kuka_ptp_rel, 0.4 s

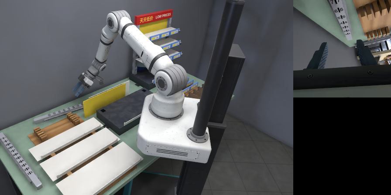R joints 41 63 91 74 47 -136, 612 -270 126, 54 46 -70, -57 82 10, 54. Torso joints 569. Base. Camera 103 861 937, 5 -82 -57, -99 -12 8

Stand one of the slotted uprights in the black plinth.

PTP_REL {A1 -1.56, A2 5.01, A3 -4.70, A4 -5.09, A5 -3.79, A6 -3.38}
